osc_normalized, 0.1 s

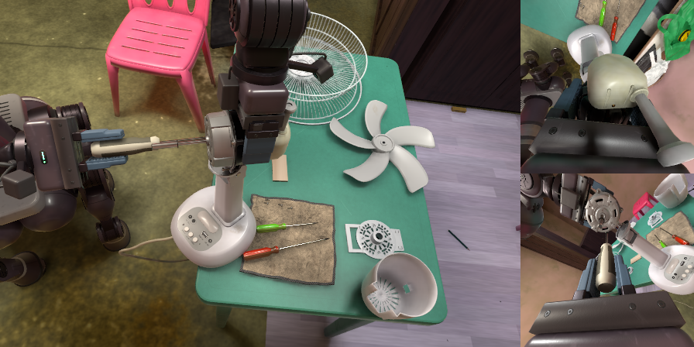R 461 340 1026, 21 98 -5, 70 -18 -69, 25. L 531 519 1053, 20 -15 -97, 96 -19 23, 74. Camera 788 368 1447, -42 30 -86, 43 90 10

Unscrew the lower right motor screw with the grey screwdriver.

[0.005, -0.002, -0.001, -0.056, -0.279, 0.013, 1.00, 0.000, 0.000, 0.000, 0.000, 0.000, 0.000, -0.38]
